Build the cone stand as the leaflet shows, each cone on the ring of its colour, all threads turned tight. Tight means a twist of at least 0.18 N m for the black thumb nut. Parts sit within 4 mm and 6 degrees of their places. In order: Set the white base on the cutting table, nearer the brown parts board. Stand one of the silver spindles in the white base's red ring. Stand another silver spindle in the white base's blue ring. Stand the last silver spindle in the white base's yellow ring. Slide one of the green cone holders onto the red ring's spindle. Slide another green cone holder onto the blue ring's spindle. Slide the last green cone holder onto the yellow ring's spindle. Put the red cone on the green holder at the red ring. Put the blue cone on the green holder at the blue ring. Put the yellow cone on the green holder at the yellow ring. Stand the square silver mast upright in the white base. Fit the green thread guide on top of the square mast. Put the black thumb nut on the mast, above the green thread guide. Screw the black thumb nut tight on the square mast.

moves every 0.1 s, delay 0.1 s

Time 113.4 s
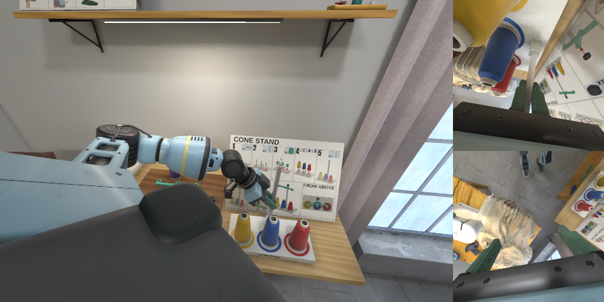C535 R592539253500600501439500579110e608519186 L538629361567574491513500599011e428567355 E553534

hold
L499501500500500500527
hold
hold
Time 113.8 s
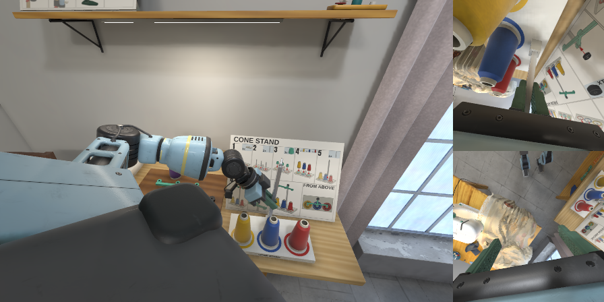C535 R592539253500600501439500579110e608519186 L538629361567574491513500599014e428567355 E553534

hold
L499497500
L489487501
L477476504499499501500
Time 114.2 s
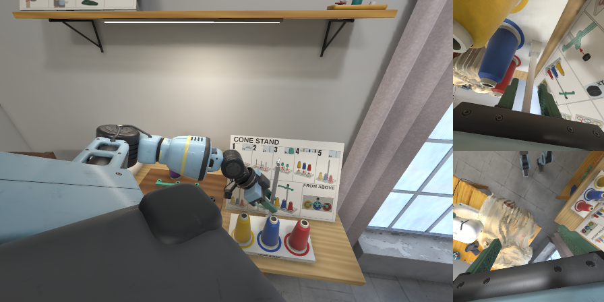C535 R592539253500600501439500579110e608519186 L538629361566574491513500599038e428567355 E553534

L468473507497496503500
L464479508494493505500
L463489511492489508500
L465499513491487509500
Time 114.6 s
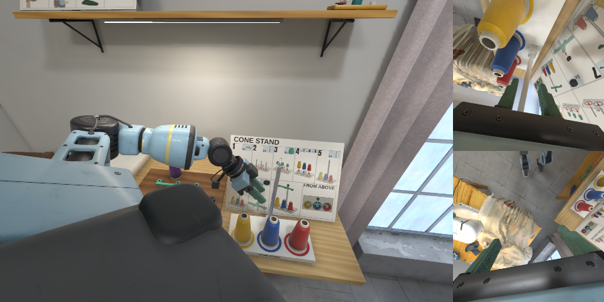C535 R592539253500600501439500579110e608519186 L525620363564576492507505600038e418559352 E553534

L465506514491486509500
L464510515491486510500
L465511515492486510500
L465511515492485510500
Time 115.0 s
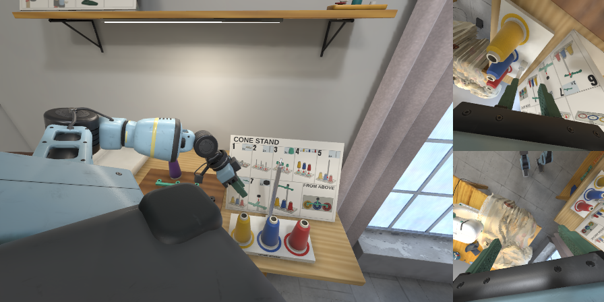C535 R592539253500600501439500579110e608519186 L510621369555583493486517597038e410553348 E553534

L465511514493485509500
L465511514493484509500
L464511515494484509500
L465510515494484509500
